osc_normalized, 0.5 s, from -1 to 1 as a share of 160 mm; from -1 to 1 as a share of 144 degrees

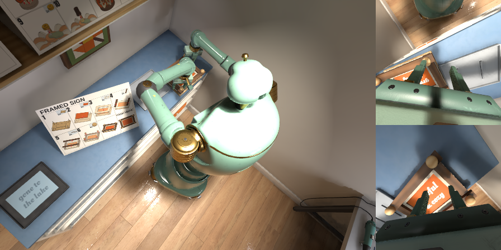R 550 -263 869, 0 -1 -100, -36 -93 1, 49. L 412 -73 887, 0 -1 -100, 41 91 -1, 58. Base. Camera -12 515 1986, 16 -40 -90, -58 -78 24

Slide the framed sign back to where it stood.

[-0.317, 0.144, -0.004, 0.000, 0.004, 0.399, 0.01, -0.003, 0.192, 0.105, -0.001, 0.001, 0.407, -0.12, 0.000, 0.000, 0.000]
